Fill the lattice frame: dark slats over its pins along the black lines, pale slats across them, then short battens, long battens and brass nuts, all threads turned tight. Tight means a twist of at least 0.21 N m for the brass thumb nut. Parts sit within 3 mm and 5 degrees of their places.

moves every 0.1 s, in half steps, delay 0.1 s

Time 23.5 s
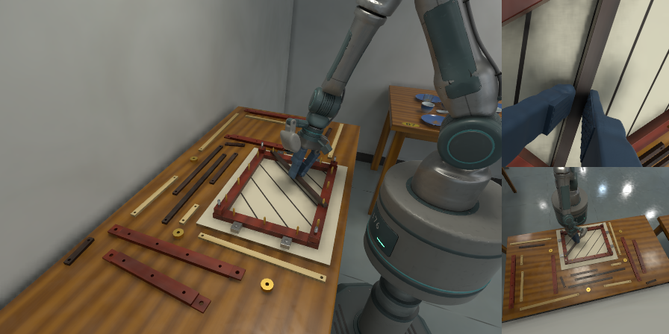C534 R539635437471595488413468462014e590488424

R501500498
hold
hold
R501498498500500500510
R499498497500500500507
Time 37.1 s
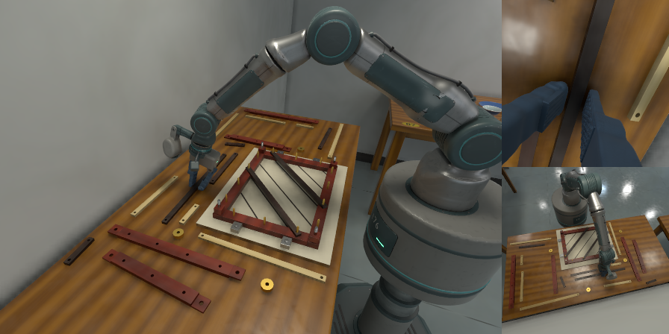C534 R456642434474596510410473534022e548523412

hold
hold
R501504498501500502488
hold
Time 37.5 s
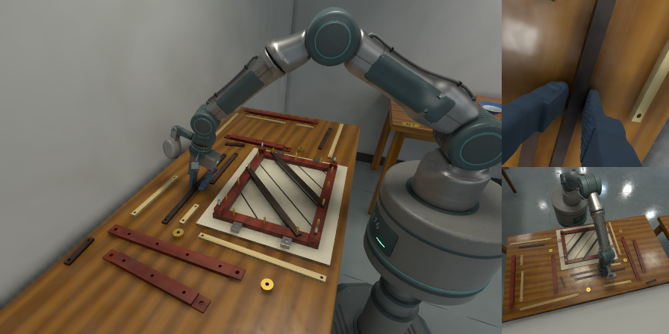C534 R456642434474596510410473534021e548524412

hold
R498502501
hold
R502500499500500500495
hold
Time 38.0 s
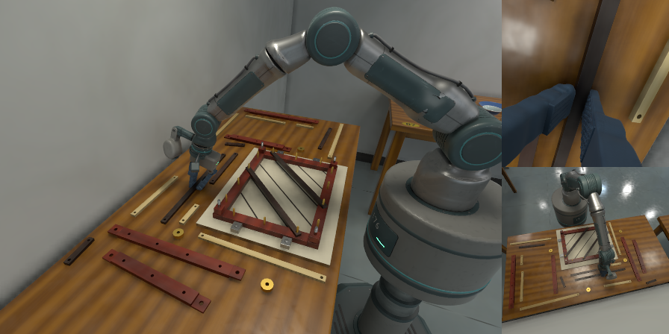C534 R456642434474596510410472534014e548524412

hold
R502494499
R502482499
R506458498
R513434496500496500500
R537420491501488502500
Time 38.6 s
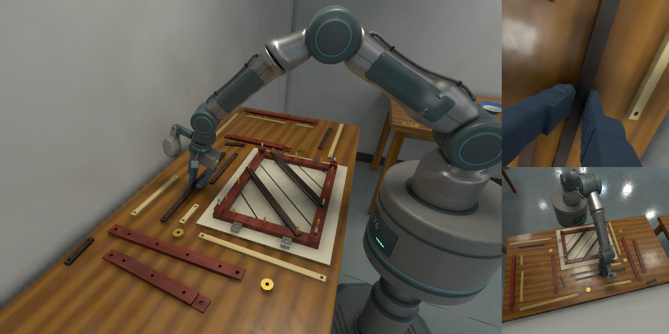C534 R456640434474596510410472534014e549522412

R565420488501480502500
R598428481500472502500
R619444475500466500500
R629466472500462500500
